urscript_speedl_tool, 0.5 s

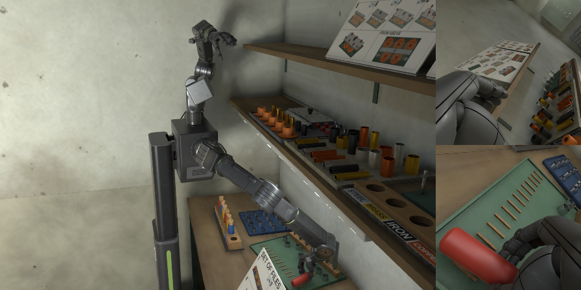R 335 972 1226, 3 99 -11, -43 11 90, 24, tips 13 20 105, 21 57 105, 6 57 105, -8 34 48, -18 34 44. L 28 116 1533, 42 80 -44, -37 59 72, 81, tips 13 10 103, 18 -89 104, 3 -90 105, -11 -90 102, -24 -88 86. Base. Camera 1816, -1 32 95, 100 2 0

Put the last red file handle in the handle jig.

speedl(in_tool([0.029, 0.130, -0.050, -0.35, -0.57, -0.22]), a=5) # right
rq_move(226) # right
set_thumb([-0.002, 0.001, -0.002]) # right
set_index([0.000, 0.000, 0.000]) # right
set_middle([0.000, 0.000, 0.000]) # right
set_ring([-0.002, 0.002, -0.002]) # right
set_little([-0.001, 0.003, -0.003]) # right
speedl(in_tool([0.001, 0.000, 0.000, 0.00, 0.00, 0.00]), a=5) # left
rq_move(0) # left
set_thumb([0.000, 0.000, 0.000]) # left
set_index([0.000, 0.000, 0.000]) # left
set_middle([0.000, 0.000, 0.000]) # left
set_ring([0.000, 0.000, 0.000]) # left
set_little([0.000, 0.000, 0.000]) # left
set_base([0.000, 0.000, 0.000])
